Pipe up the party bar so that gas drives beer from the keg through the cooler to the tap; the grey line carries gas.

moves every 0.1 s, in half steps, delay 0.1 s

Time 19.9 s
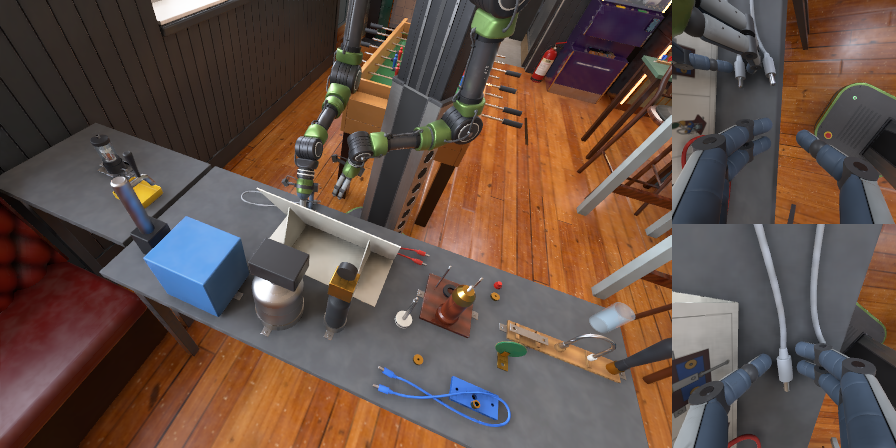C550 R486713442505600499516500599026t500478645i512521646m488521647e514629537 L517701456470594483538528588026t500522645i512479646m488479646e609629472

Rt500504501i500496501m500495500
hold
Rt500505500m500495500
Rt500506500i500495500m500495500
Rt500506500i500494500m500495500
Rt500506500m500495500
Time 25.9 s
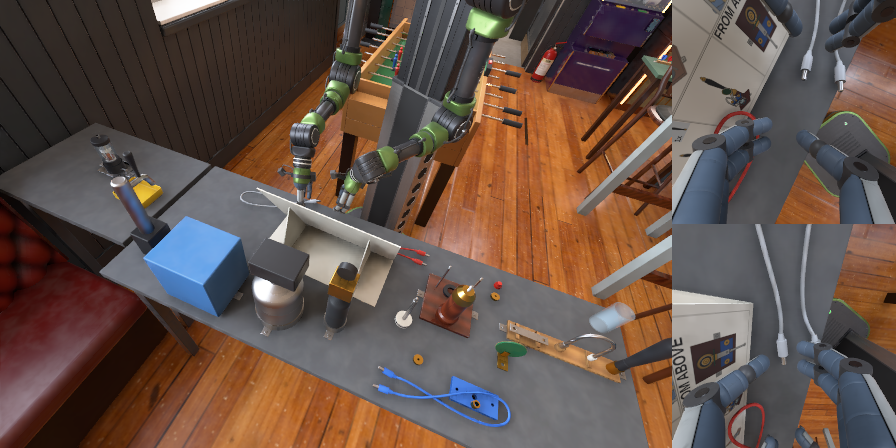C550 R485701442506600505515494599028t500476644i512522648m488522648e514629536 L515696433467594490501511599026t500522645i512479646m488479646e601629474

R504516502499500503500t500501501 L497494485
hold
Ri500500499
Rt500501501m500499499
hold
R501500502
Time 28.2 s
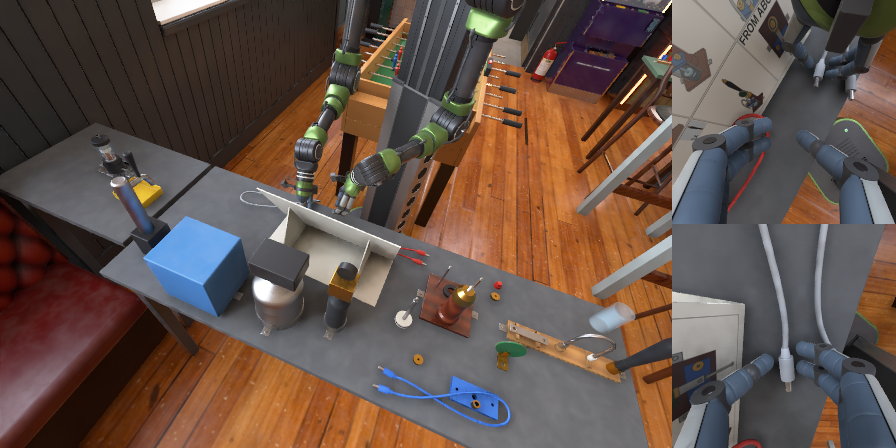C550 R485713441503600502515497599024t500479645i512521647m488520647e514629534 L515695431466593489497511599026t500522645i512479646m488479646e600630474

R502504506t500495502
hold
Rt500495501
hold
Rt500499501i500499501m500498500
Rt500504500i500496500m500495500
hold
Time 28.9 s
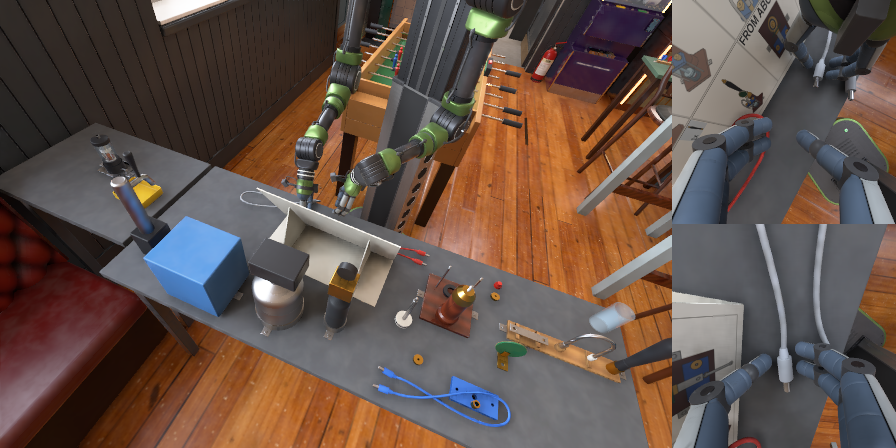C550 R485713442503600500515500599025t500478645i512521646m488520646e514629536 L515695431466593489497511599026t500522645i512479646m488479646e600630474

Rt500505500i500495500m500495500
Rt500505500i500496500m500495500
Rt500505500i500496500
Rt500503500i500499500m500499500
Rt500511496i500492498m500492497
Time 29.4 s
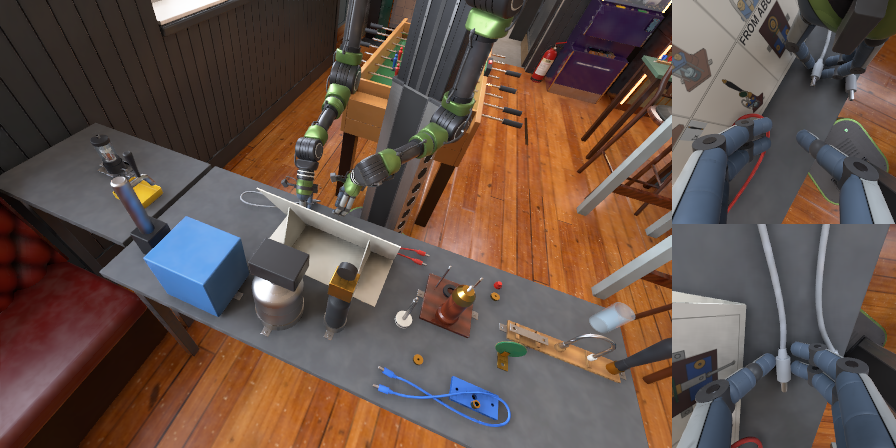C550 R485713441503600499515500599014t500483646i512515646m488513647e514629536 L515695431466593489497511599026t500522645i512479646m488479646e600630474

Rt500522489i500484493m500483492
Rt500527484i500479490m500477488
Rt500524486i500482491m500478490
Rt500523488i500482492
Rt500524487i500481491
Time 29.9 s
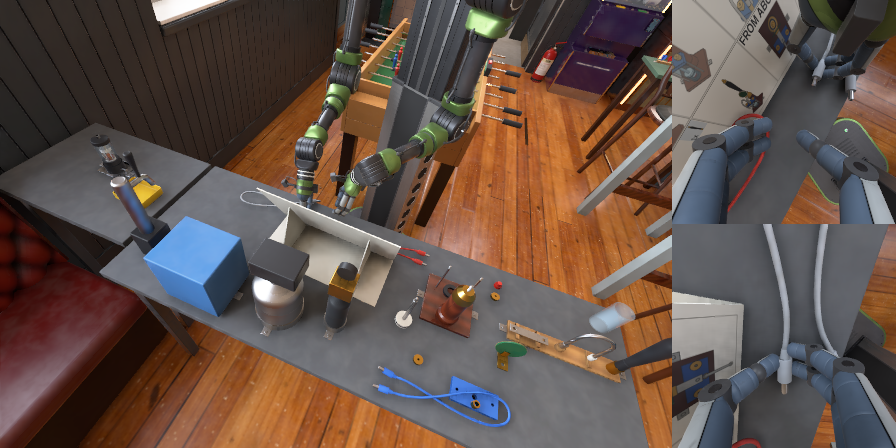C550 R485713442503600500515500599007t500488643i512511645m488513646e514629536 L515695431466593489497511599026t500522645i512479646m488479646e600630474

Rm500477489
hold
hold
R501496504
R501488504
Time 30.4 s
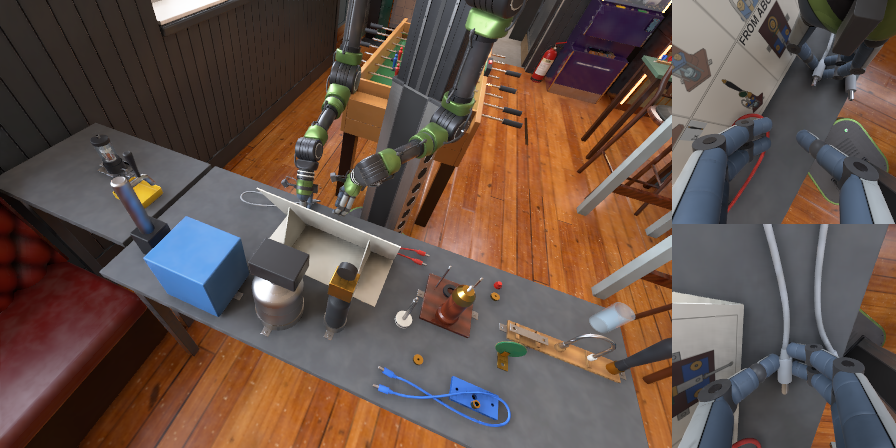C550 R485713442503600500515500599007t500488643i512511645m488513646e514629536 L515695431466593489497511599026t500522645i512479646m488479646e600630474

R499478503499500496500
R501472502497500492500
R501478502497500492500
hold
hold
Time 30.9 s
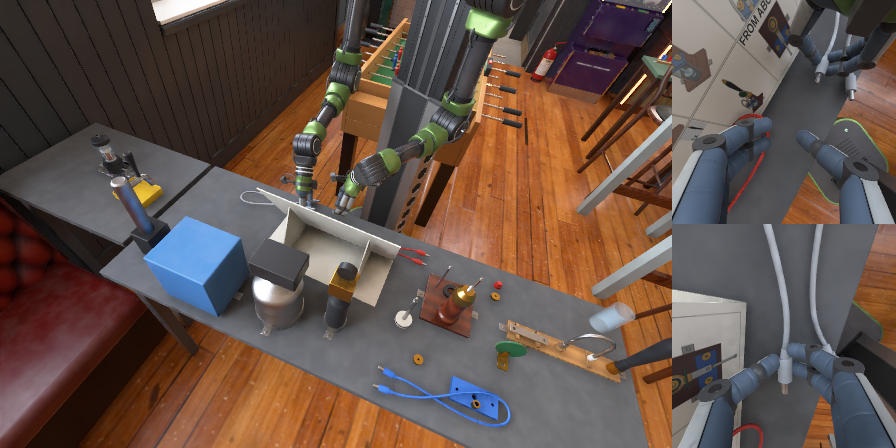C550 R485709442507600499515500599007t500488643i512511645m488513646e514629537 L515695431466593489497511599026t500522645i512479646m488479646e600630474

hold
R496484501500500493500t500523488i500482492m500478490 L502504513499500498500
R490466499497502485500 L503510527497502495500
R483446499495504474500 L503516541497504492500
R477434501494504468500 L499520550496506491500
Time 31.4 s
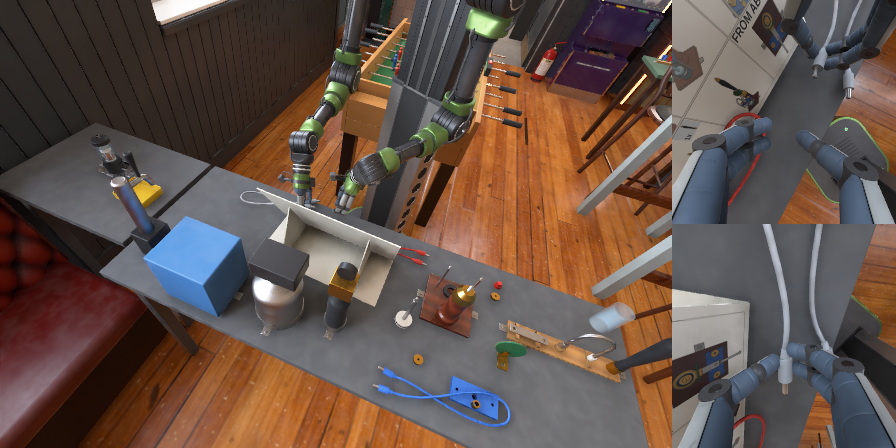C550 R484705442515599498516500599007t500488643i512511645m488513647e513629537 L515697434468594488498512599026t500522645i512479646m488479646e602629474

R467422500494504461500 L493520555498508489500
R457414500493504457500 L487520556497508488500
R448410498493506457500t500522489i500483492m500478490 L479518552498508487500
R441410498492506458500 L471516547500506486500
R433414500493506459500 L457508540502506484500
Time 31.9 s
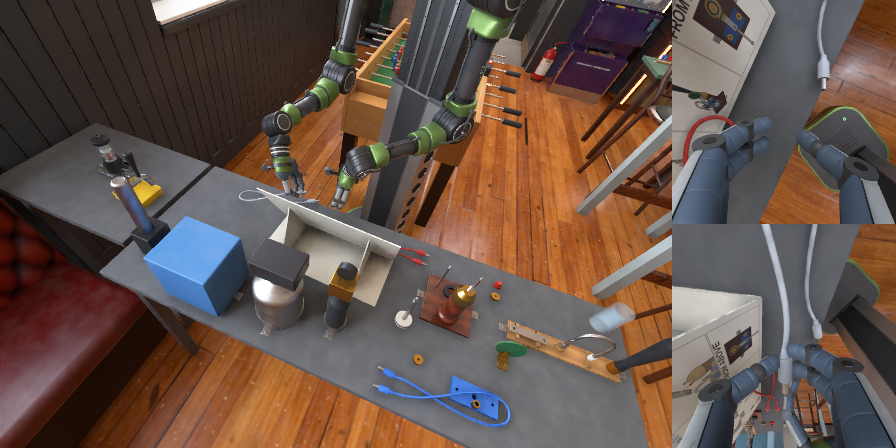C550 R475686441544590491520500598007t500488643i512511645m488513647e506627532 L512701445476596488505513599026t500522645i512479646m488479646e601630471

R429420501492506462500 L440500529505506482500
R427428502493506467500 L427492519509504480500
R430436503492506469500 L416486510510502479500
R437444505494506473500 L414486504510502479500
R442450507495506477500 L418488499510502482500
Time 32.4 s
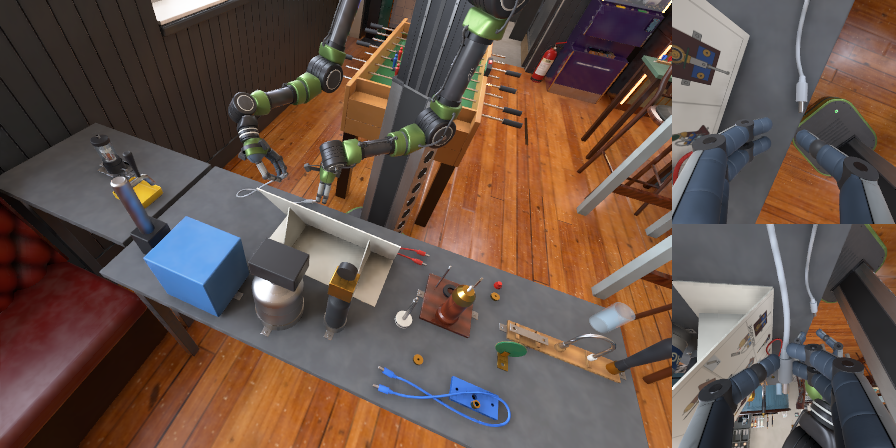C550 R460671441564575484524500597007t500488643i512511645m488513647e492623525 L496700449491599494509507599026t500522645i512479646m488479646e581629463

R448456508497504481500t500521490i500484493m500479491 L431494497509500485500
R452460510496504483500 L447500496507500488500
R459466510497504488500 L465508497505500492500
R466474510498504489500 L477514498503500493500
R475480509497502492500t500520490i500485493m500480491 L488516500
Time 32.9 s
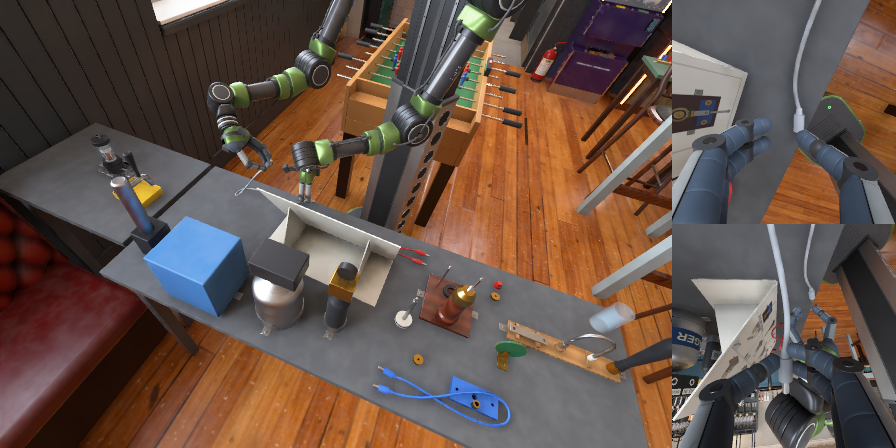C550 R450663443573566480528499596007t500488643i512511645m488514647e483619523 L485701449500600499510501600026t500522645i512479646m488479646e563625458

R481484508498502494500t500519490 L494514502
R489490505t500519491 L498510501
R497494502
hold
R503498501500500500500
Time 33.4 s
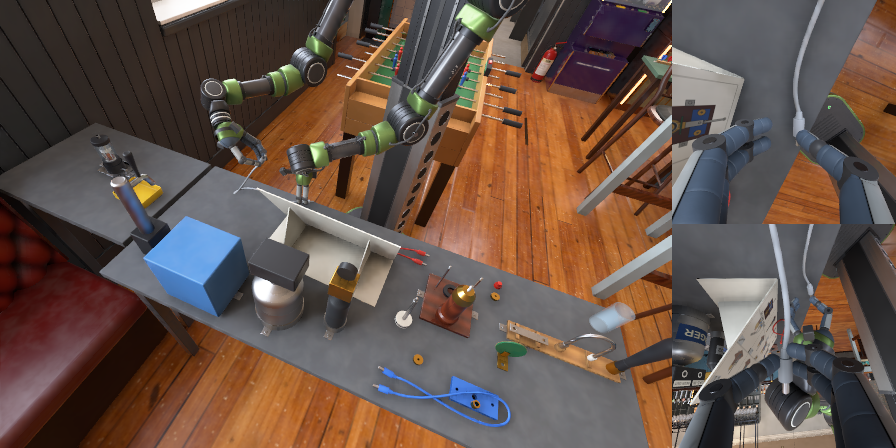C550 R447661443574563479528499596007t500488643i512511645m488514647e481617523 L484703449501600499510501600026t500522645i512479646m488479646e561624457

hold
L502498499
Rt500518491i500486494m500481492
L502498499
L502498499
hold
L502498499
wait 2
L502504513502494499500
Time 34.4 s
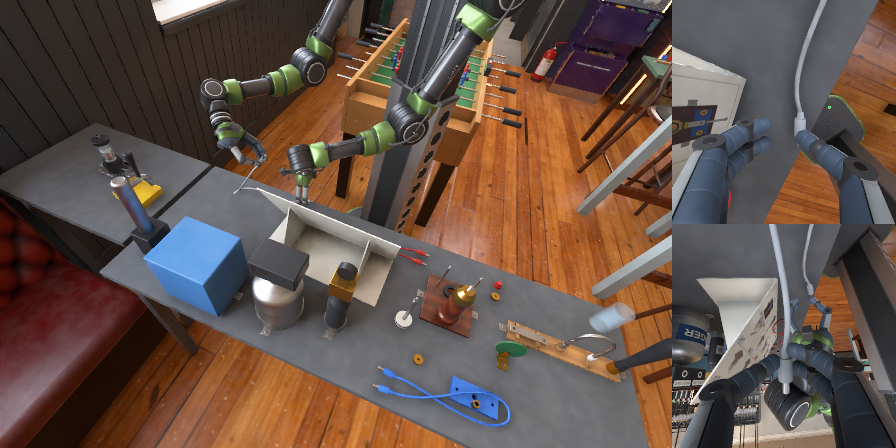C550 R447661443574563479528499596007t500488643i512511645m488514647e481617523 L484703448501600499510501600026t500522645i512479646m488479646e561624457

L500508526501486497500
L499510532501482497500
L499508527501484497500
L499504517
hold
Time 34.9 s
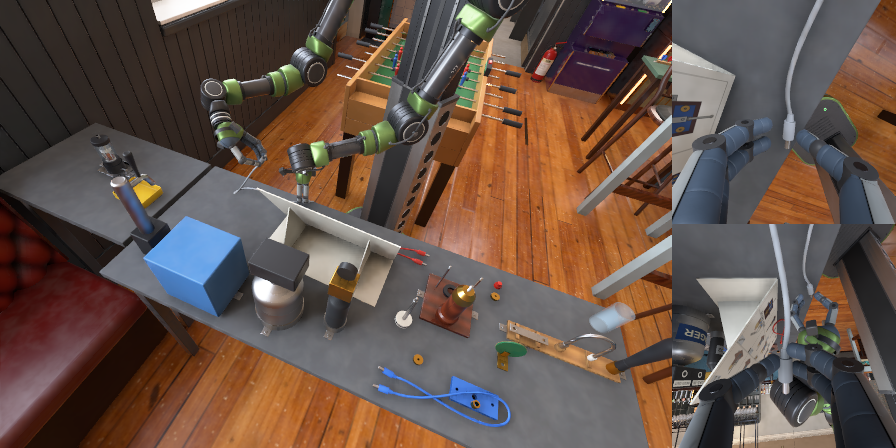C550 R447661443574563479528499596007t500488643i512511645m488514647e481617523 L483705453503600499500501600026t500522645i512479646m488479646e561624459

hold
hold
L504508499
L507520500500502500500
L507528500
L504530499
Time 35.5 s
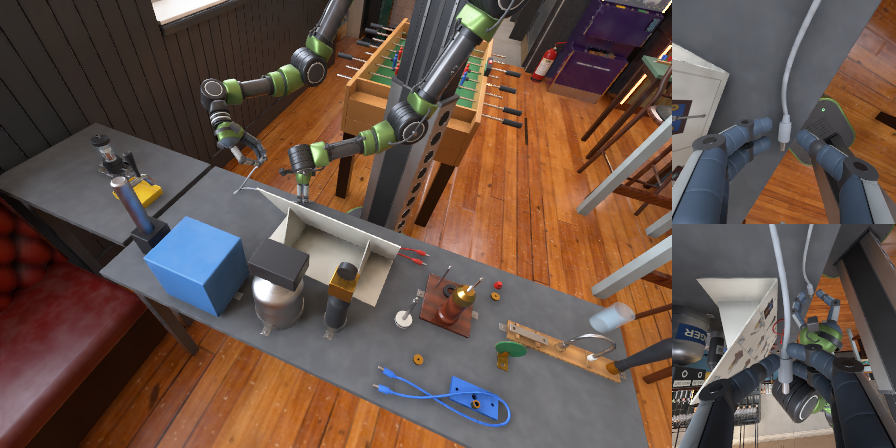C550 R447661443574563479528499596007t500488643i512511645m488514647e481617523 L483707453503600500500500600026t500522645i512479646m488479646e561624459

L502526499
L501522502
L501518502
L501514502
hold
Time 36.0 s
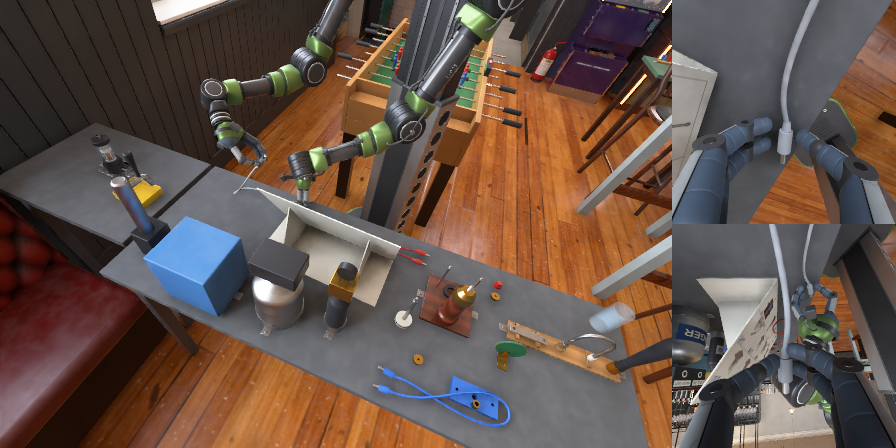C550 R447661443574563479528499596007t500488643i512511645m488514647e481617523 L483713454503600500500500600026t500522645i512479646m488479646e559623458

hold
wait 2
R500498500 L503504501t500497500i500503500m500503500
L503506501t500496500i500504500m500504500
hold
L504506499t500496500i500504500m500504500
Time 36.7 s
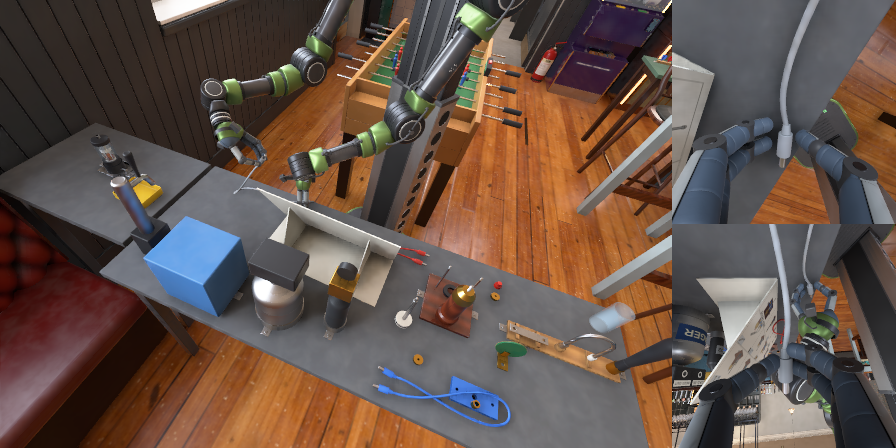C550 R447661443574563479528499596007t500488643i512511645m488514647e481617522 L483713454503600500500500600022t500520645i512481646m488482646e558623458

Lt500496500i500504500m500504500
Lm500504500
Lt500496500i500504500m500504500
Lt500496500
Lt500496500
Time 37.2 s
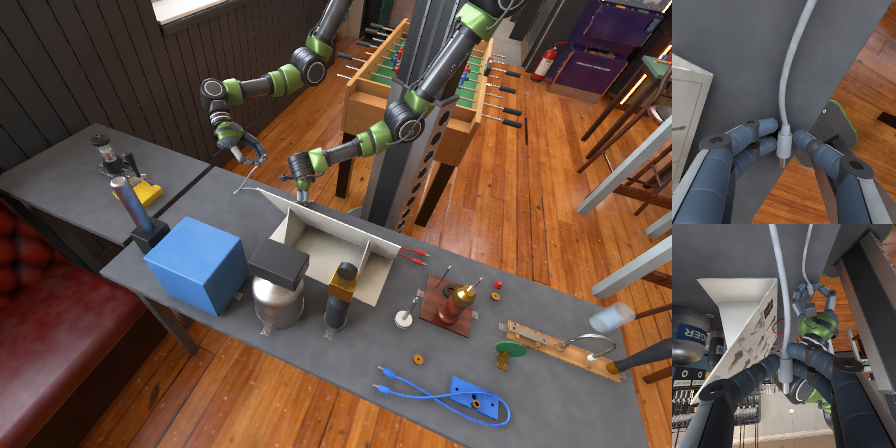C550 R447661444574563479528499596007t500488643i512511645m488514647e481617522 L483713454503600500501500600015t500518645i512486646m488487646e558623458

Lt500498500i500499500m500499500
Lt500486494i500509496m500511496
Lt500474486i500519491m500521490
Lt500469481i500524488m500526486
Lt500471483i500522489m500525488
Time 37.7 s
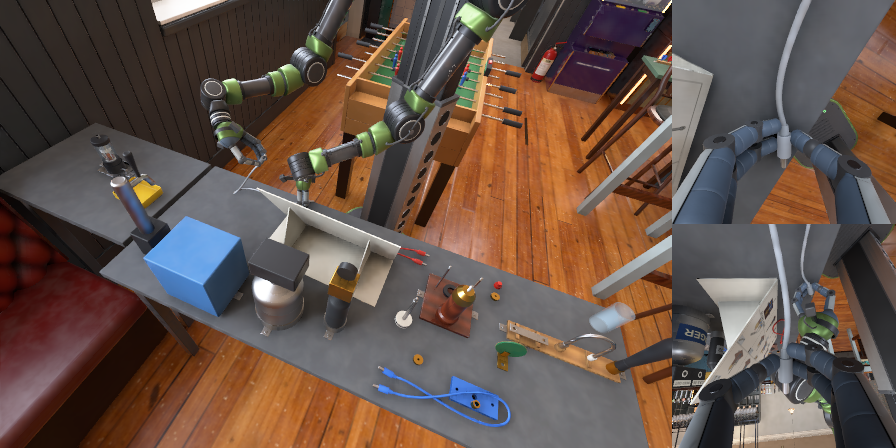C550 R447661443574563479528499596007t500488643i512511645m488514647e481617522 L483713453503600500500500600008t500514643i512489645m488488645e558623458

Li500522489m500525488
Lt500471482i500523488m500526487
L504496499
L503486498
L500474493
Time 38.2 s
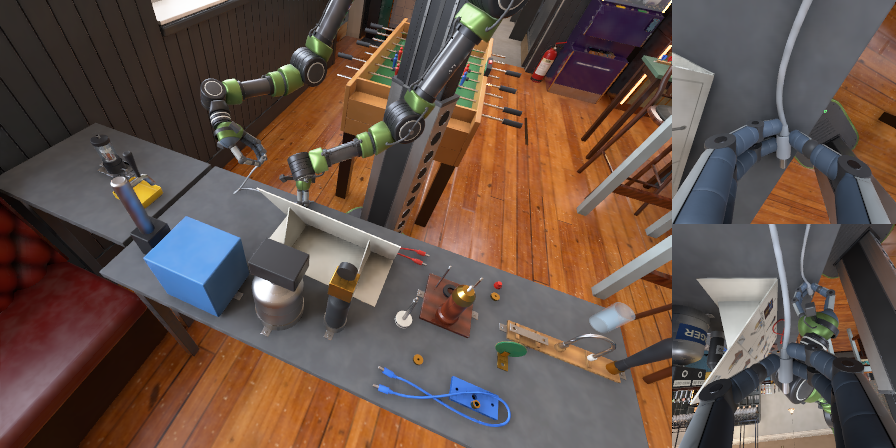C550 R447661443574563479528499596007t500488643i512511645m488514647e481617523 L483713453503600500500500600007t500513643i512490645m488488646e558623458

L498464489
L497462485
L496464483
L498476487
L497486492
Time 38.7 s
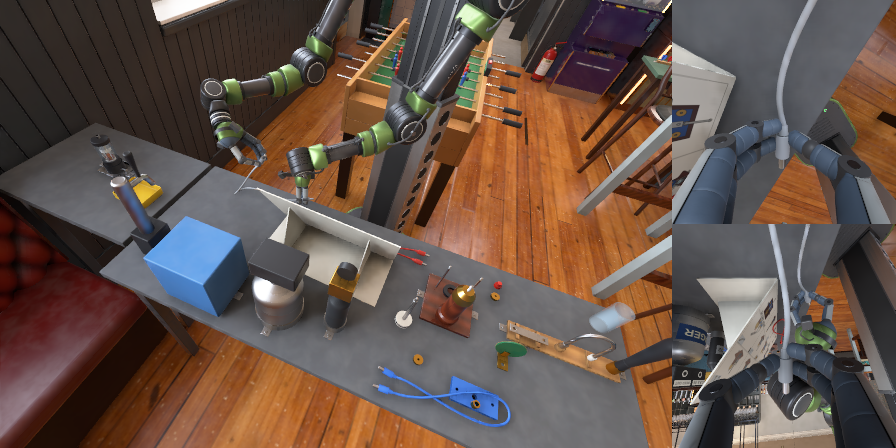C550 R447661443574563479528499596007t500488643i512511645m488514647e481617523 L482706450503600500500500600007t500512642i512489645m488487646e560624457

hold
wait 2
Lt500473484i500523488
hold
L504500502
hold
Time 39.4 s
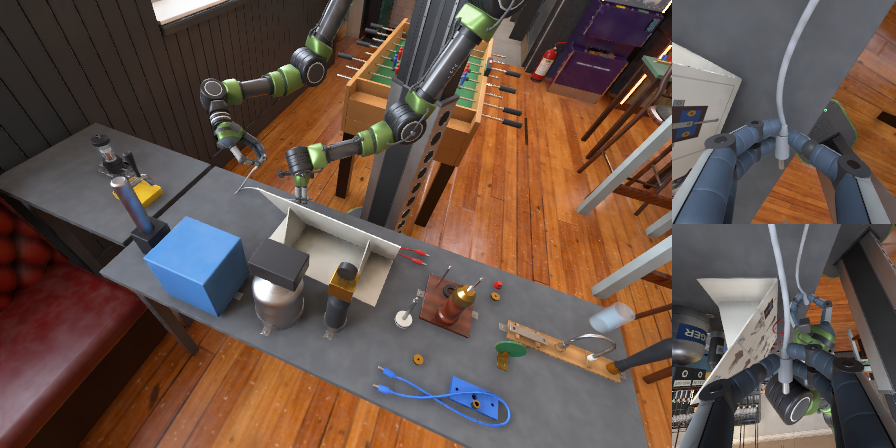C550 R447661443574563479528499596007t500488643i512511645m488514647e481617523 L482705450503600500500500600007t500512642i512489645m488487647e559623457

hold
hold
R502496499488496508500 L503492501
R499496498478490517500 L503484501
R496496498467484526500 L503476501498502501500
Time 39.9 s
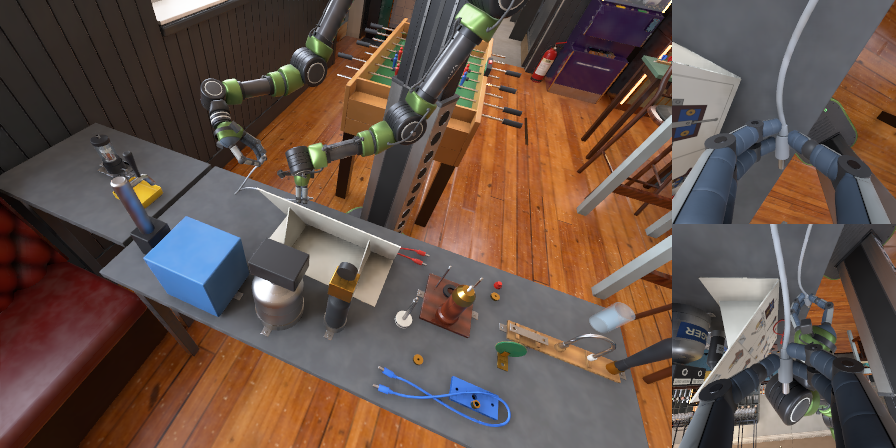C550 R447661443572565477526505596007t500488643i512511645m488514647e481618523 L482705450503600500500500600007t500512642i512489645m488487647e560624457

R496496498460480531500 L503472501
R495494496456478536500 L502470499499504503500
R495494496456476538500 L502470499499504503500
R494494494455474541500 L503470498499506506500
R495494496456472543500 L502470496499508506500
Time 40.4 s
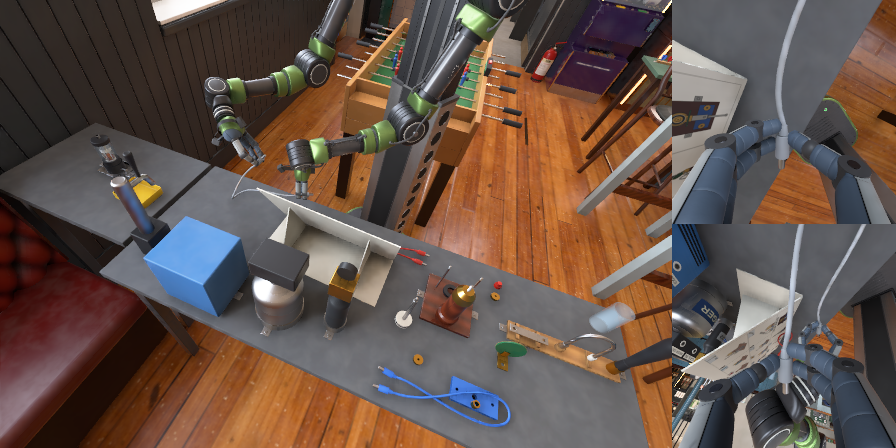C550 R445660442559574466504540592007t500488643i512511645m488514647e484620526 L482699450501600499503501600007t500512642i512489645m488487647e562625458

R495494496457472545500 L502472496497510507500
R495494496458470546500 L501472494498512508500
R495494496461470547500 L501476494497514509500
R498494497464468547500 L500476493497516509500
R498494497465468549500 L500478493495518510500
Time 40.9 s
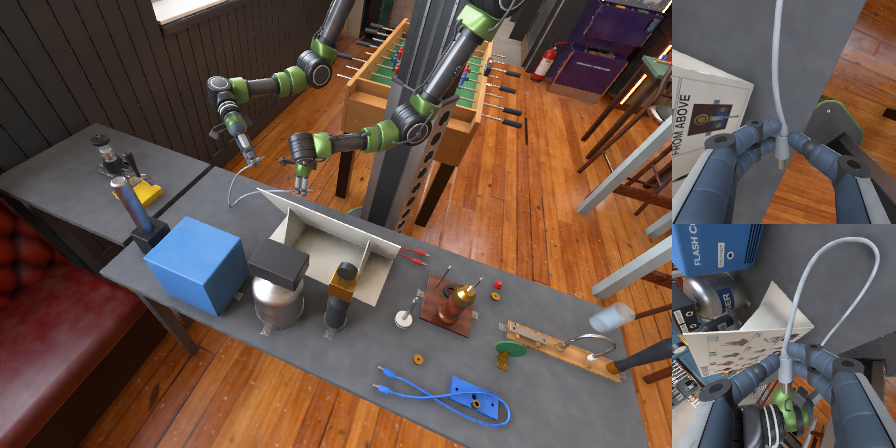C550 R443659441541579454467560573007t500488643i512511645m488514647e486621528 L482693448495600497512504599007t500512642i512489645m488487647e565625459

R498494497466468551500 L502480492495520510500
R498494497469468551500 L501482490494522513500
R499494498472468552500 L501482490493522514500
R499492498475466552500 L500482488491524515500
R500492500476466554500 L500484488489526517500
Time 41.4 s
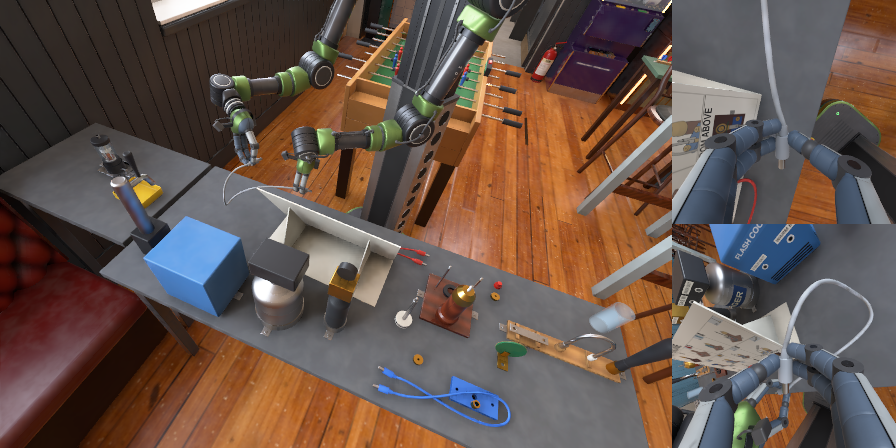C550 R441658440523579443430554547007t500488643i512511645m488514647e488622529 L481689446484599494527511596007t500512642i512489645m488487647e568626459

R500492500478466555500 L500486488489528517500
R501494502478466555500 L500486486487530516500
R499492503481466555500 L500488486487530516500
R499492503484466556500 L499486484484532515500
R501490502487466556500 L499486484484532515500t500474485i500523488m500527486
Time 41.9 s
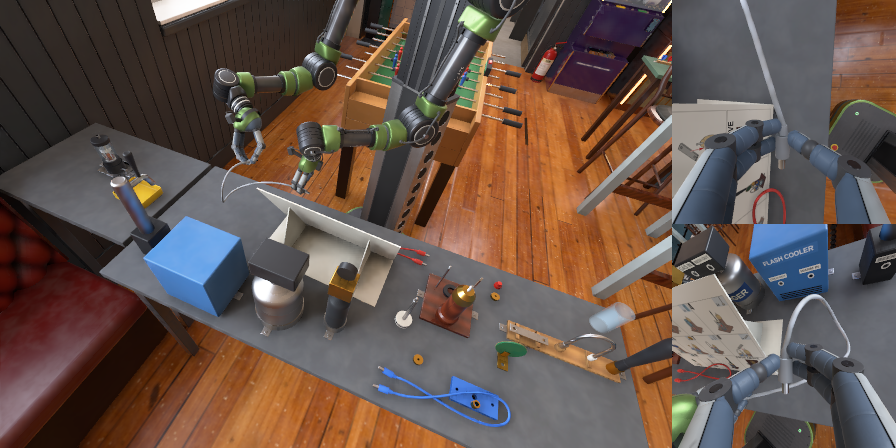C550 R440657440506576435405524519007t500488643i512511645m488514647e491623530 L480686443470595490546524586007t500512642i512489645m488487647e571627461

R502490503488466558500 L498484482484532515500
R503490505491466559500 L498484482481532515500
R503488505493468559500 L498482482480532513500
R504488507496468560500 L496480483479534511500
R504486507498468559500 L495478482479534511500
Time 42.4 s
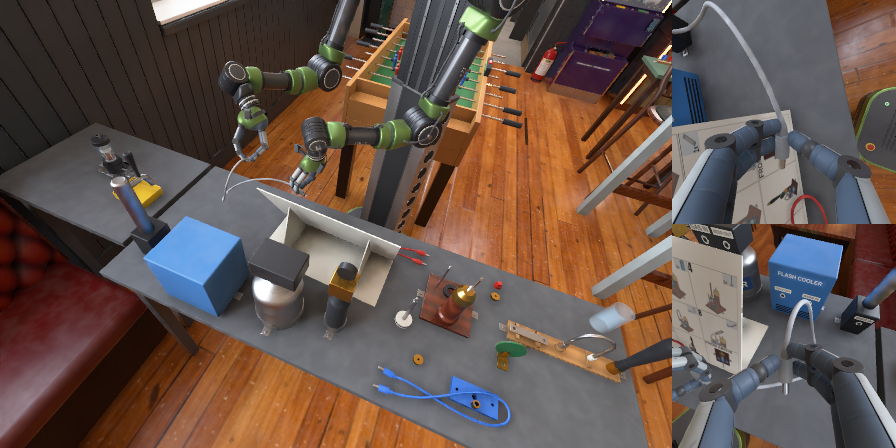C550 R440655440491570429402480493007t500488643i512512646m488514647e496625532 L479683439458589486561540568007t500512642i512489645m488487647e574628462

R504486507501466559500 L497478481478532510500
R504484507502466558500 L496476479478532510500
R505482508505466559500 L496474479477532508500
R505482508508468559500 L495472477476532506500
R505480511509468558500 L495470477474532505500
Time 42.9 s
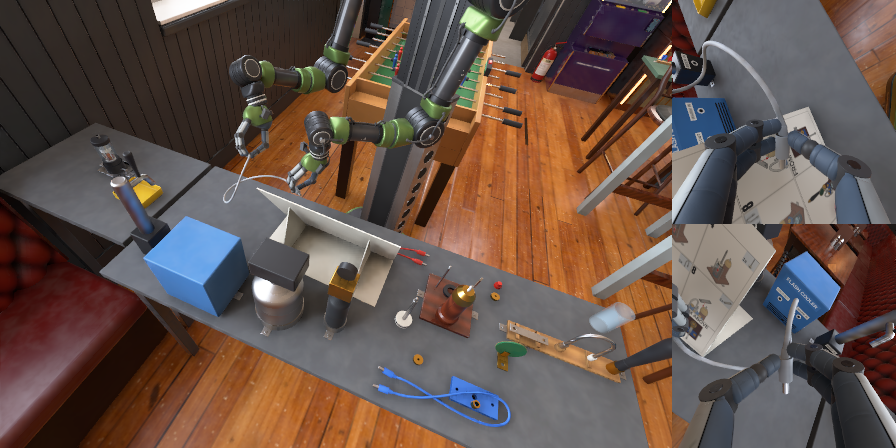C550 R440652442479565427425441470007t500488643i512512646m488514647e501627534 L477677434448583483572554543007t500512642i512489645m488487647e576628462

R505476511511468557500 L493466478474532505500
R505474511514468558500 L493464478473532503500
R505470511517468556500 L495462477472532501500
R506470513522466555500 L495462477473532499500
R506466513523466554500 L495460477473532499500
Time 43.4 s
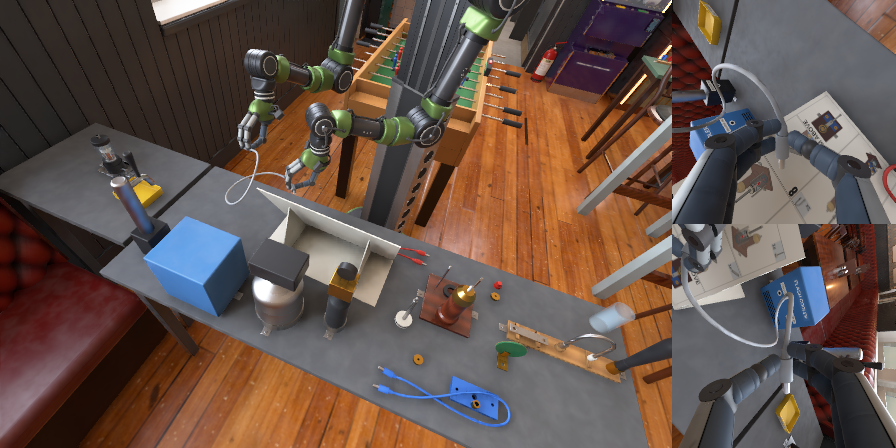C550 R441646444470562427465422448007t500489643i512512646m488514647e506628536 L476670429442579480578561513007t500512642i512489645m488487647e576628462

R504462514525466553500 L495456477472532497500
R505460516528466551500 L495452477472534497500
R505458516532464549500 L495450477471534495500
R508456516532464546500 L495448477470534494500
R507454514534462545500 L494446476468534492500
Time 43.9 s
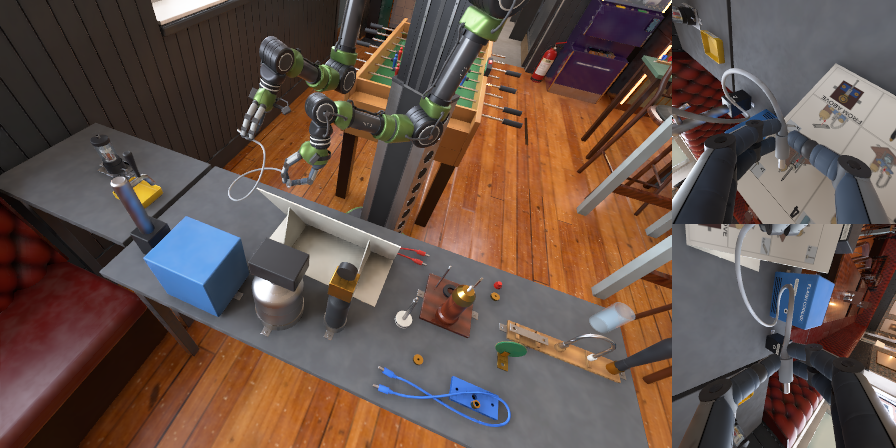C550 R441638447465565432511431428007t500489643i512512646m488514647e508628535 L474660423439576479579558480007t500512642i512489645m488487647e574628462

R506450517535462542500 L494442476469534489500
R506448517536462541500 L494438476471534488500
R506448517540462539500 L494434476470536486500
R506448517538460537500 L495434477470536486500
R506448517538460533500 L495434477471534485500
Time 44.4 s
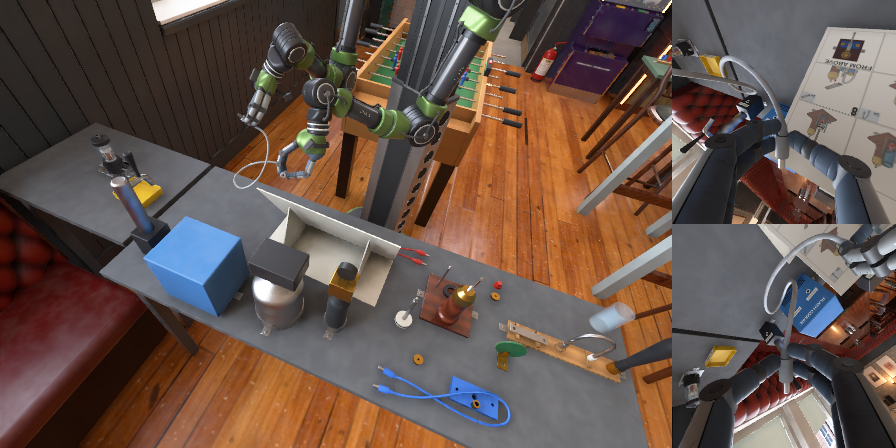C550 R442627451463572441550462423007t500489643i512512646m488514647e509628533 L472647418440577478574542448007t500512642i512489645m488487647e570627461

R506450517536462529500 L496436479473532484500
R505454516535466525500 L495440482476530485500
R506458513530468521500 L496444483477528486500
R505462511527472516500 L497450485481526489500
R505466511523476514500 L498456487483522489500
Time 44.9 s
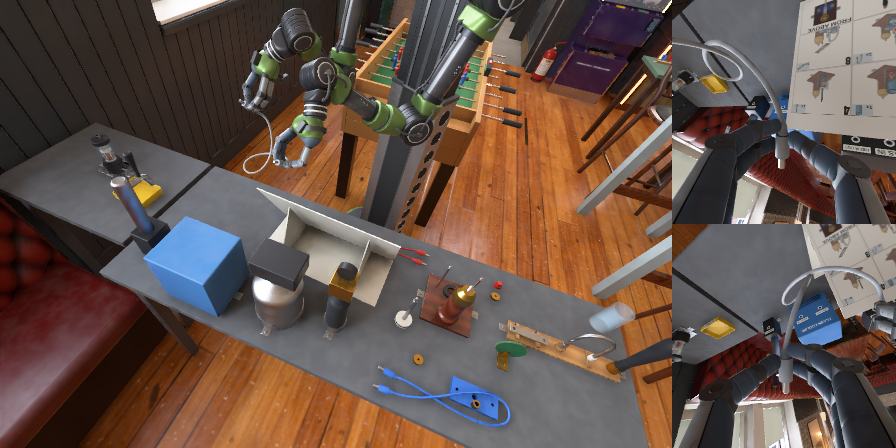C550 R443618454464579450574491433007t500489643i512512646m488514647e508627529 L471634413444580477563523426007t500512642i512489645m488487647e565626460

R504472509519480511500 L498462489486518490500
R504476507515482509500 L500470493488514493500
R503482505512486507500 L499476496491512494500
R503488505508492505500
hold
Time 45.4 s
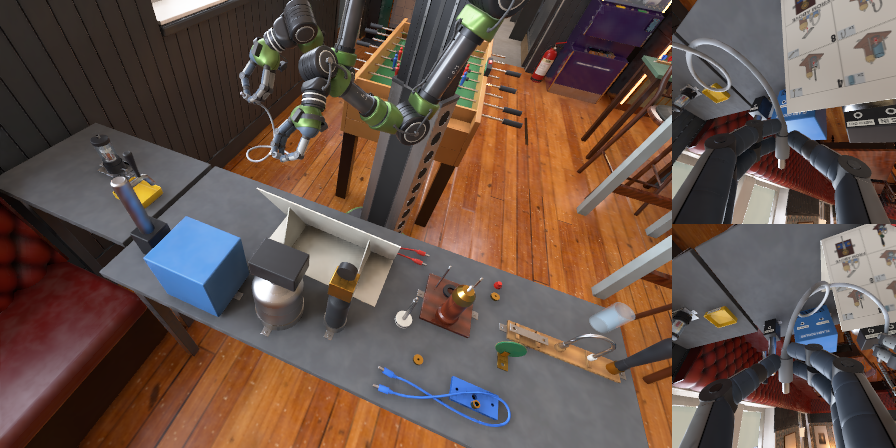C550 R444613456465582455582504443007t500489643i512512646m488514647e507626527 L470628411446581477556514418007t500512642i512489645m488487647e562625459

hold
L503498501
hold
R503498501 L503496501
R503490501e499490498 L501488502e499490498
R503474501e499476498 L501474502e499476498
R501462502e500464500 L501464502e500464500
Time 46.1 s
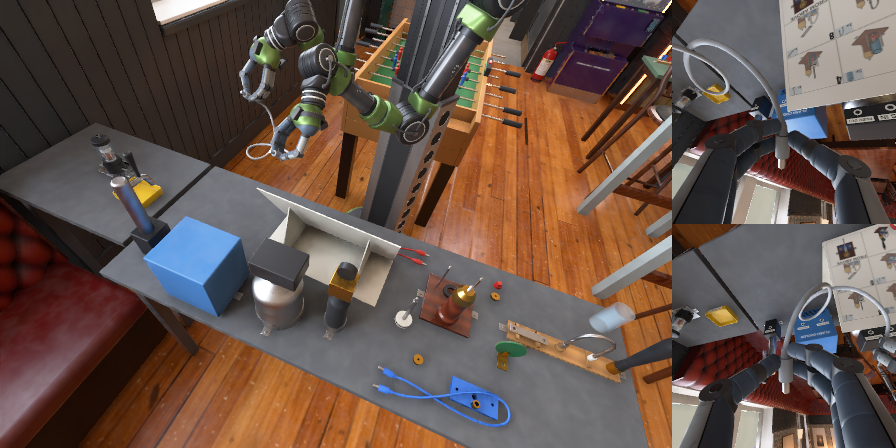C550 R444611456465582456582504443007t500489643i512512646m488514647e507625527 L470626411446581477556513418007t500512642i512489645m488487647e562623459

R502464503e500462500 L504464502e500464500
R502476503e500476500 L504476502e500476500
hold
hold
hold
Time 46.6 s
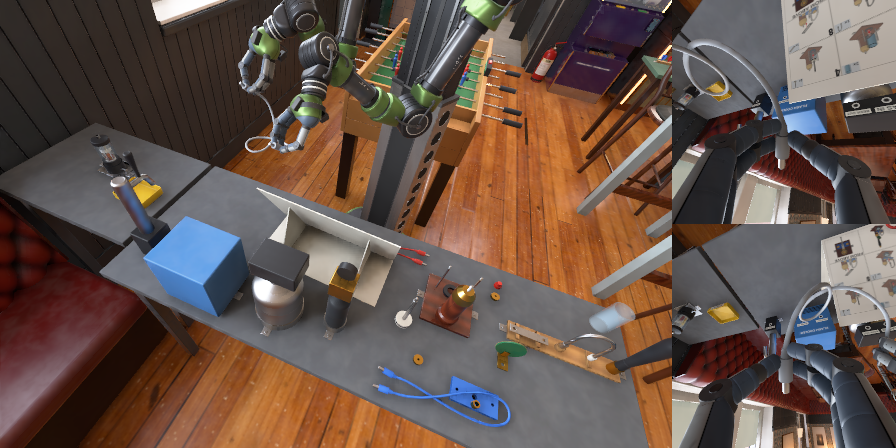C550 R444607456465582456582504443007t500489643i512512646m488514647e507620527 L471622411446581477556513418007t500512642i512489645m488487647e562618459

B501501503
R503498501 B503503513
B506506527
B509510542
B511514555
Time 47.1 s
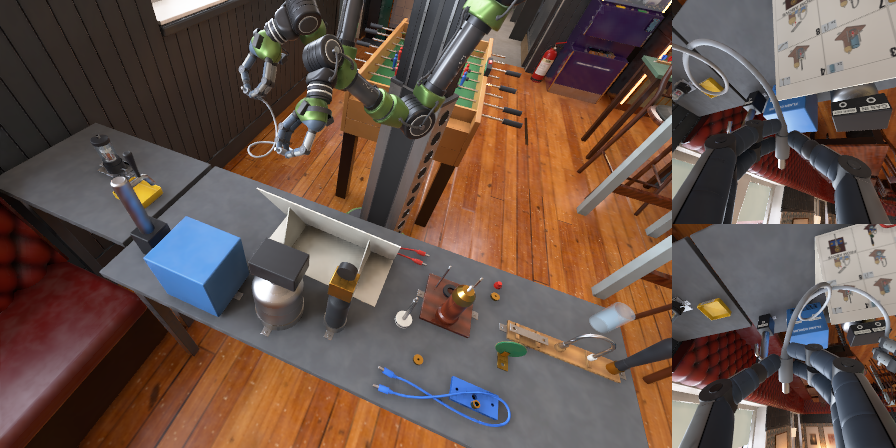C550 R448607444468582453586504449007t500489643i512512646m488514647e507620519 L478621402448581472562513422007t500512642i512489645m488487647e567618455

B513516564
B514517570
B515518572
B515517570
B513516565
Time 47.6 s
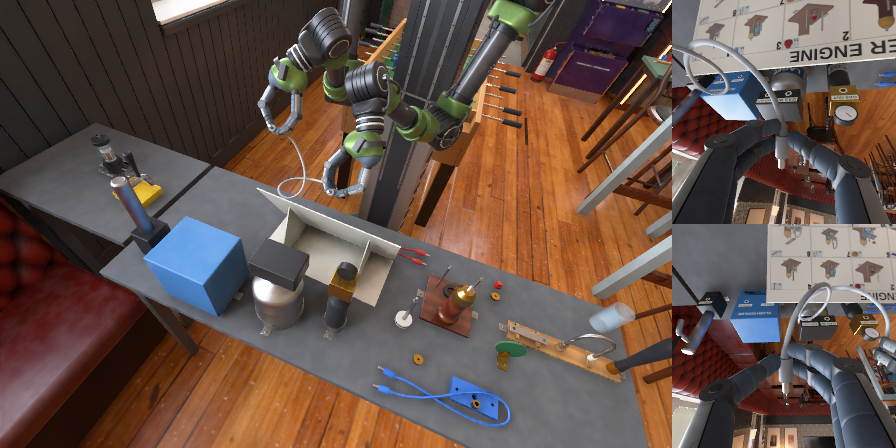C550 R474607402481582447596504473007t500489643i512512646m488514647e511620491 L514622369457581461579514441007t500512642i512489645m488487647e585618444

B511514557
B509511545
B507507532
B504504517
hold
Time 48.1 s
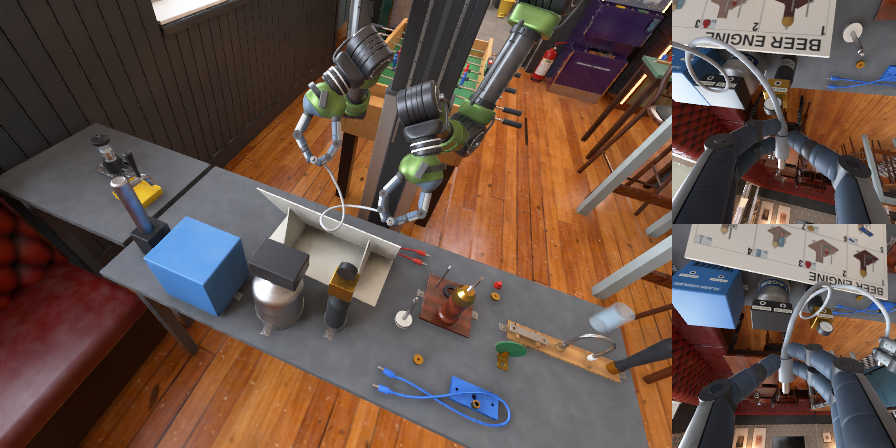C550 R495607382489582444599505487007t500489643i512512646m488514647e517620475 L539622355463581455587514453007t500512642i512489645m488487647e597619441

hold
hold
hold
hold
hold
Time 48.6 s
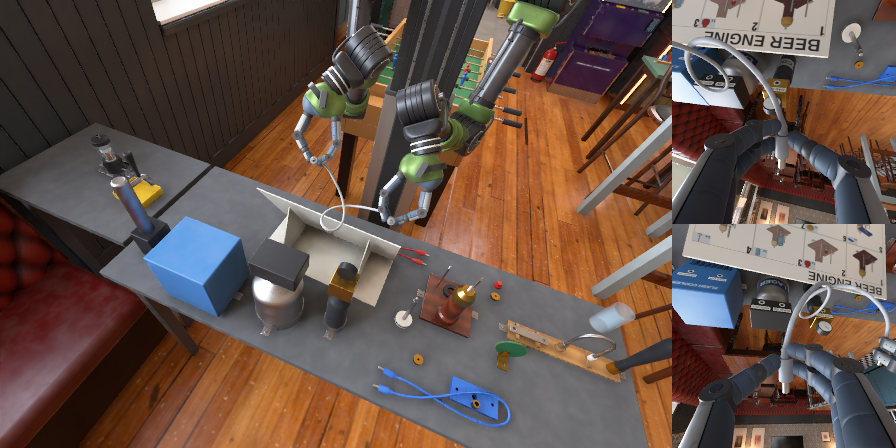C550 R493607383489582444599504487007t500489643i512512646m488514647e517620475 L538621356463581454587513453007t500512642i512489645m488487647e597618441

hold
hold
hold
R498500501 L499498503
R494506487503500498500 L492496495504502502500
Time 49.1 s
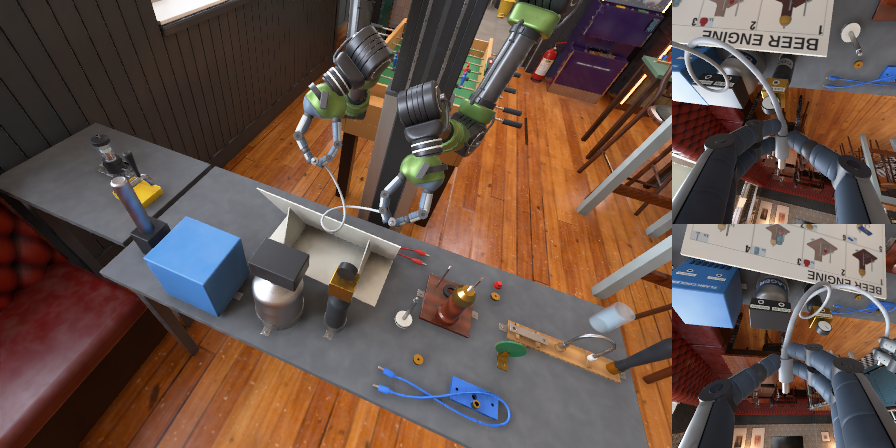C550 R494607383489582444599504487007t500489643i512512646m488514647e517620475 L538622356463581454587513453007t500512642i512489645m488487647e597618441

R489516472506502494500 L484494487509504506500
R482528457511502491500 L475494480515506509500
R479540449514502488500 L470500479521508510500
R479552449518502488500 L466510481527510511500
R481562453522502486500 L467522486531510511500
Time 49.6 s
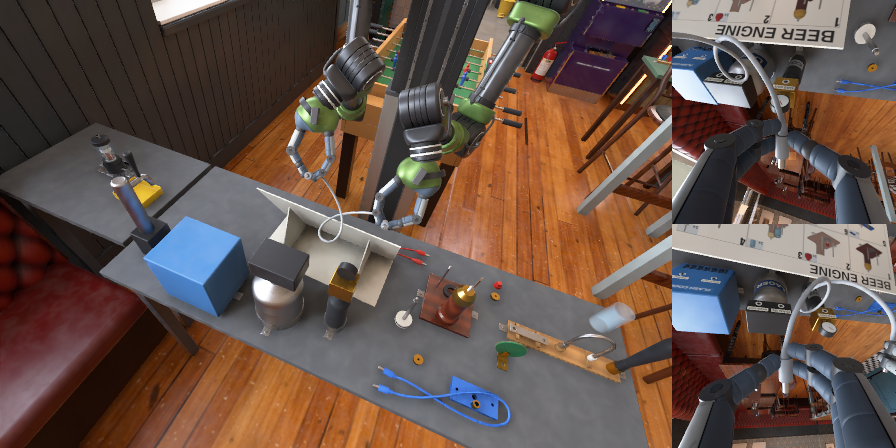C550 R490614374494587451599499486007t500489643i512512646m488514647e515617467 L532622352456583466584524452007t500512642i512489645m488487647e593615434

R486572464523502485500 L471534492532508508500
R490578471525504484500 L476542499533508507500
R497582481527504483500 L479552504534508504500
R500582486527502483500 L482562509534508501500
R502584496527502483500 L486568512533508500500
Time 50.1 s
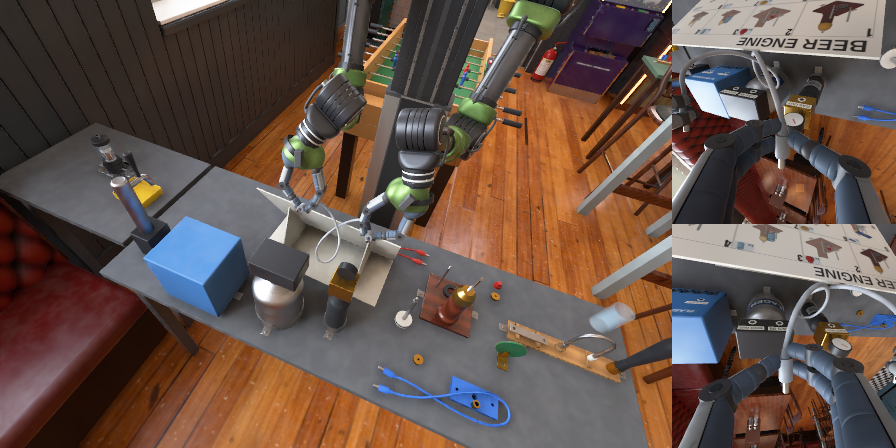C550 R488631367505595470598490483007t500489643i512512646m488514647e512614459 L526632352451587490580540455006t500511642i512489645m488487647e590611426

R506584501525502484500 L488574515532508498500
R507584507526502485500 L494574516529506498500
R509578511525500486500 L496574519527506494500
R510572512521500489500 L499568520524506494500
R512566514520500490500 L499564517523506495500
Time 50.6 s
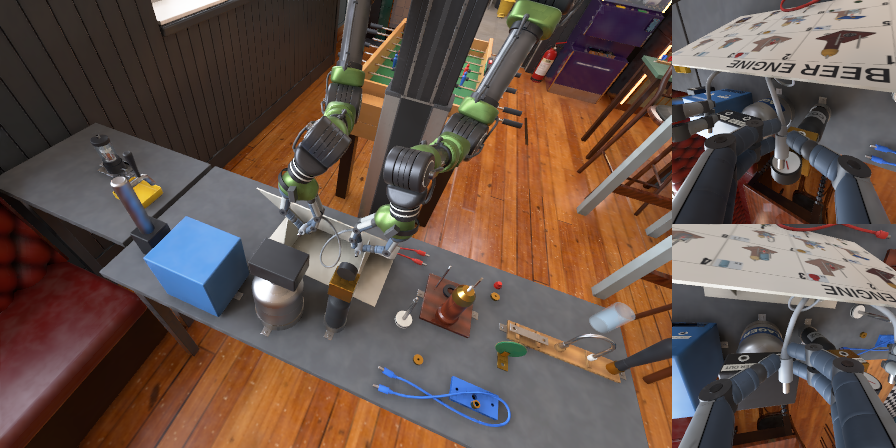C550 R490650368516598488596482479007t500489643i512512646m488514647e510612455 L524648355454588513579547461006t500511641i512489646m488486647e589609422

R510558512516500492500 L502556513520504494500
R509550511514498493500 L502552513516502495500
R508542512513498494500 L502542511514502496500
R507534510509500496500 L502536511512502497500
R505528508507500496500 L503528508509502496500
